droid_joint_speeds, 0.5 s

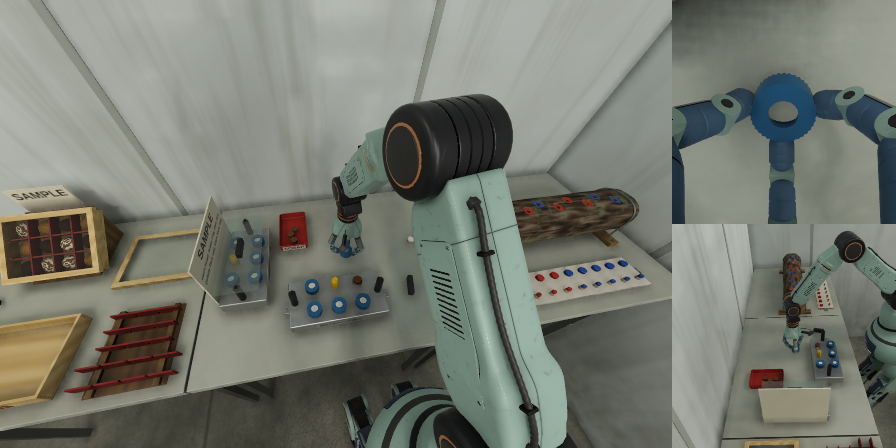R joints -5 33 101 0 38 -31, 483 41 873, -2 0 -100, 81 59 -1, 33, tips 0 -29 146, 24 15 146, -15 7 143. Torso joints 272. Base. Camera 48 190 1519, 63 -17 -75, -25 -97 0

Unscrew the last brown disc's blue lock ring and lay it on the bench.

[0.00, 0.13, -0.03, 0.00, -0.10, 0.00, 0.87, 0.000, 0.000, 0.000, 0.000, 0.000, 0.000, -0.002, 0.000, 0.002, 0.000, 0.000, 0.000, 0.000]
